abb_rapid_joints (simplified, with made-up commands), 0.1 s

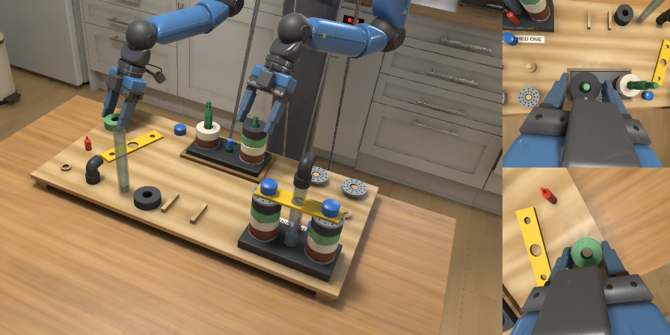R joints 15 -12 104 -2 -68 6, 442 -320 57, 40 -15 -91, -34 -94 0, 57. L joints -33 -16 122 -13 -74 22, 420 57 157, 57 -10 -82, -18 -98 0, 65. Torso joints 730. Base. Camera 1306 383 741, -75 -27 -60, -40 91 8
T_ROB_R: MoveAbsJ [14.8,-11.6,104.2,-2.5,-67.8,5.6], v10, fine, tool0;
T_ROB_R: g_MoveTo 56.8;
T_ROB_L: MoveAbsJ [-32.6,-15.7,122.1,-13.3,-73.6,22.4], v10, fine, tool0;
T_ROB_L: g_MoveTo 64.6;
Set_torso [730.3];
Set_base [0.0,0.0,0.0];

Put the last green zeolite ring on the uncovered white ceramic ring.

T_ROB_R: MoveAbsJ [14.5,-11.6,104.6,-2.6,-68.1,6.0], v20, fine, tool0;
T_ROB_R: g_MoveTo 48.9;
T_ROB_L: MoveAbsJ [-32.6,-15.6,122.4,-13.3,-73.9,22.3], v20, fine, tool0;
T_ROB_L: g_MoveTo 71.6;
Set_base [0.0,0.2,0.0];
